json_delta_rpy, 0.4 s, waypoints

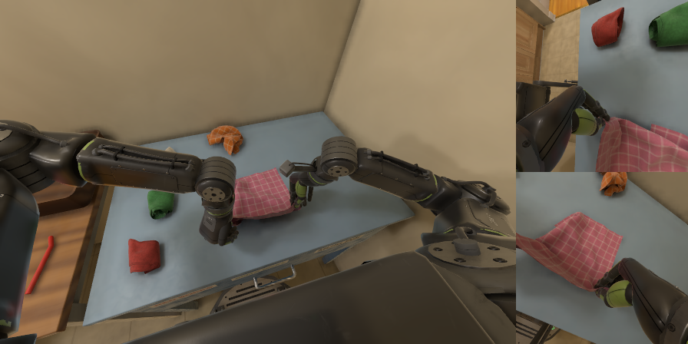R 306 -197 893, -40 14 -91, 92 1 -40, 0, tips 15 46 122, 22 53 126, 3 47 125, -12 47 122, -28 49 109. L 305 12 891, 27 -38 -89, 52 -72 47, 0, tips 8 -46 122, 21 -47 124, 4 -55 128, -12 -46 122, -28 -48 109. Base. Head -15 52. Camera 95 -21 1374, 59 -16 -79, -26 -97 0

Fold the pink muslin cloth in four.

{"right": {"position": {"x": 3.9, "y": -1.0, "z": 6.0}, "rotation": {"roll": 0.0, "pitch": -0.3, "yaw": 0.0}, "thumb": {"thumb_x": 6.0, "thumb_y": 36.8, "thumb_z": -24.1}, "index": {"index_x": -4.7, "index_y": -28.9, "index_z": -14.9}, "middle": {"middle_x": 2.7, "middle_y": -11.8, "middle_z": -6.8}, "ring": {"ring_x": 0.0, "ring_y": 0.6, "ring_z": -0.1}, "little": {"little_x": 0.1, "little_y": 0.0, "little_z": 0.0}}, "left": {"position": {"x": 1.9, "y": -0.5, "z": 6.0}, "rotation": {"roll": -0.1, "pitch": -0.4, "yaw": -0.5}, "thumb": {"thumb_x": 13.6, "thumb_y": -38.0, "thumb_z": -24.4}, "index": {"index_x": -4.0, "index_y": 23.6, "index_z": -13.9}, "middle": {"middle_x": 0.6, "middle_y": 20.1, "middle_z": -11.0}, "ring": {"ring_x": -0.7, "ring_y": -1.7, "ring_z": 0.4}, "little": {"little_x": 0.1, "little_y": 0.0, "little_z": 0.0}}, "base": {"forward": -0.1, "left": -0.2, "turn_left": 0.0}, "head": {"pan": -0.1, "tilt": 0.0}}
